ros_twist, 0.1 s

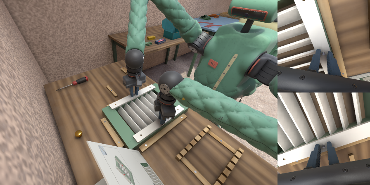R 721 -126 58, 0 0 -100, 100 -6 0, 18. L 702 90 58, 0 0 -100, 44 90 0, 18. Camera 990 320 532, -42 -62 -67, -84 54 3

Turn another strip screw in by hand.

right_twist: {linear: {x: 0.000, y: -0.001, z: 0.000}, angular: {x: 0.00, y: 0.00, z: 0.00}}
right_gripper: {position: 0.023}
left_twist: {linear: {x: 0.000, y: -0.001, z: 0.000}, angular: {x: 0.00, y: 0.00, z: 0.00}}
left_gripper: {position: 0.023}
